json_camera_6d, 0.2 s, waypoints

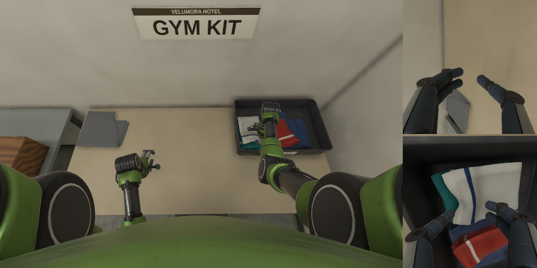R 329 6 1022, 0 23 97, 0 -97 23, 56, tips 0 -37 146, 12 36 146, -12 36 147. L -259 120 878, 7 -28 96, 1 96 28, 25, tips 0 21 145, 12 -20 147, -12 -20 146. Base. Head 0 64. Camera 1029, 0 -44 -90
{"right": {"position": [0.329, 0.006, 1.022], "rotation": [-1.000, -0.001, -0.002, 0.000, -0.974, 0.228], "gripper": 0.056, "thumb": [0.000, -0.037, 0.146], "index": [0.012, 0.036, 0.146], "middle": [-0.012, 0.036, 0.147]}, "left": {"position": [-0.259, 0.120, 0.878], "rotation": [0.997, 0.015, -0.070, 0.005, 0.960, 0.280], "gripper": 0.025, "thumb": [0.000, 0.021, 0.145], "index": [0.012, -0.020, 0.147], "middle": [-0.012, -0.020, 0.146]}, "base": [0.000, 0.000, 0.000], "head": [-0.001, 1.117]}

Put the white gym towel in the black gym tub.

{"right": {"position": [0.340, 0.000, 1.000], "rotation": [-1.000, -0.001, -0.002, 0.000, -0.987, 0.161], "gripper": 0.055, "thumb": [0.000, -0.037, 0.145], "index": [0.012, 0.036, 0.146], "middle": [-0.012, 0.036, 0.147]}, "left": {"position": [-0.258, 0.120, 0.878], "rotation": [0.997, 0.015, -0.070, 0.005, 0.960, 0.280], "gripper": 0.024, "thumb": [0.000, 0.021, 0.145], "index": [0.012, -0.021, 0.146], "middle": [-0.012, -0.021, 0.146]}, "base": [0.000, 0.000, 0.000], "head": [-0.002, 1.117]}
